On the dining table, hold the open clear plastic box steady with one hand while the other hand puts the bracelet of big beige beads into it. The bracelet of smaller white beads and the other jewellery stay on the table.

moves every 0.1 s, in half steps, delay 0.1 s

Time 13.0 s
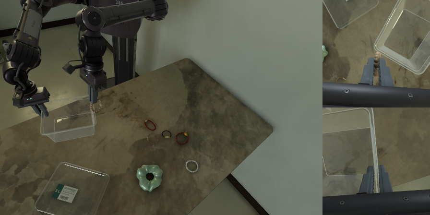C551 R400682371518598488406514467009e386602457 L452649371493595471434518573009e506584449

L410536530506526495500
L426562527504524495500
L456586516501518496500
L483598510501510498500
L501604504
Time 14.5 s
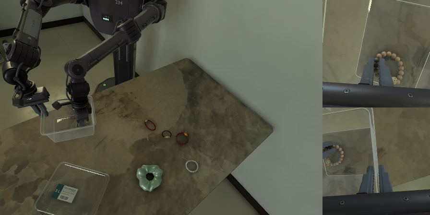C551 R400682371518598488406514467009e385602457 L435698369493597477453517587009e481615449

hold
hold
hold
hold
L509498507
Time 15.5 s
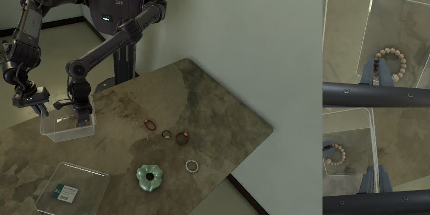C551 R400682371518598488406514467009e386602457 L436699369493597477453517587009e482614448

L505498506500500500523
hold
hold
hold
hold
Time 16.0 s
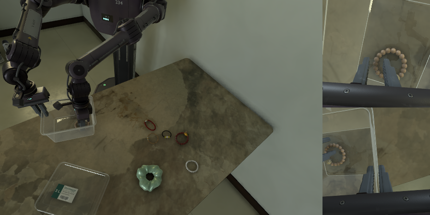C551 R400682371518598488406514467009e386602457 L436699369493597477453517587031e482614448

hold
L504488507
L504466507
L507440506
L507424506
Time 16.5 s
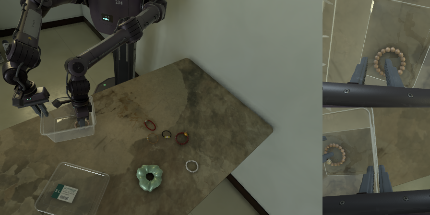C551 R400682371519598488406514467009e385602457 L436694369493597477453517587032e483612448

R502498507500500500531 L505414506
L505412506
L504412507
L507414506e485464515
L515416504e490466514
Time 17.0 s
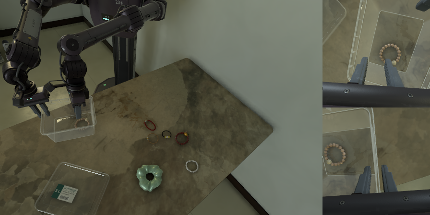C551 R400682371519598488407514467027e385602457 L436670369493597477453517587032e483600449

L535424502
L551436496
L564456494
R500488506 L564474494
R495460509 L554488495
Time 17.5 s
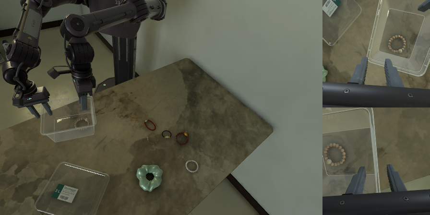C551 R400682371519598488407514467040e386602457 L447653367493597477453517587032e488590451

R490432512 L538494498
R488414513e504456509
R487416515 L507498506
R490430512
R495454509 L503502505
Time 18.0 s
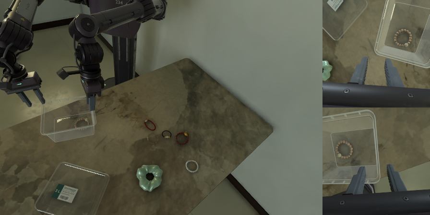C551 R397663373519598488407514467040e384591460 L453652366493597477453517587032e494587449

R500478506
hold
hold
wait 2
R503500505
R505500504 L501500504
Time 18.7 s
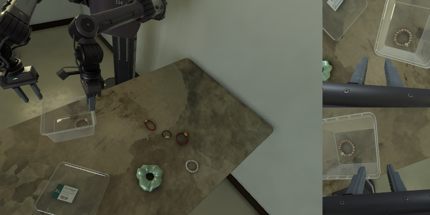C551 R397659373519598488407514467040e385589461 L453652366493597477453517587032e494588449

hold
hold
R500500506
hold
hold
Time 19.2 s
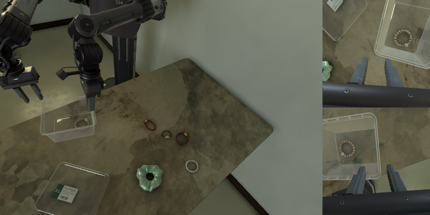C551 R397659373519598488407514467040e386589461 L453652366493597477453517587032e494588449

hold
hold
hold
hold
hold
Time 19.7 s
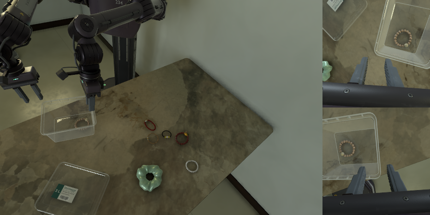C551 R397659373519598488407514467040e386589461 L453652366493597477453517587032e494588449

hold
hold
hold
hold
hold
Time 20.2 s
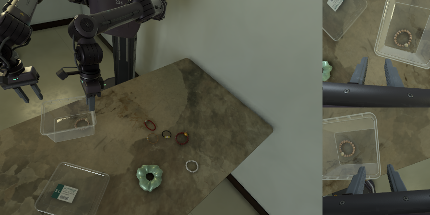C551 R397659373519598488407514467040e386589461 L453652366493597477453517587032e494588449

done
